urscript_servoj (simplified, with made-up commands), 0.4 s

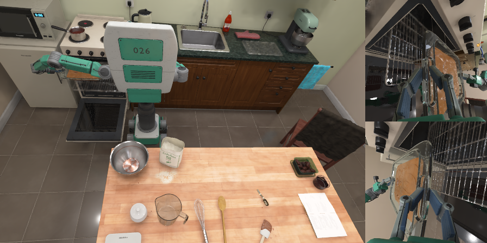R joints 80 -22 76 84 26 42 -27, 346 379 779, 33 79 -52, -7 -53 -85, 13. L joints 145 76 -32 52 31 -87 -54, 345 768 782, 59 -66 -46, 13 -48 87, 15. Torso joints 177. Base. Camera -1291 -66 2059, 62 -14 -77, -8 -99 11
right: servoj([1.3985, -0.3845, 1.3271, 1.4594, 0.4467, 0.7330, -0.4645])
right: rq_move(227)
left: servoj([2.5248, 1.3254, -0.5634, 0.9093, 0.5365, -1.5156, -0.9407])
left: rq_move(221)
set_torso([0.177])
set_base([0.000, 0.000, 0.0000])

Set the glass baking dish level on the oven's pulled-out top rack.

right: servoj([1.4123, -0.3792, 1.3412, 1.4785, 0.4601, 0.7517, -0.4643])
right: rq_move(255)
left: servoj([2.5648, 1.2989, -0.6283, 0.9269, 0.5640, -1.5168, -0.9541])
left: rq_move(255)
set_torso([0.130])
set_base([0.000, 0.000, -0.0001])
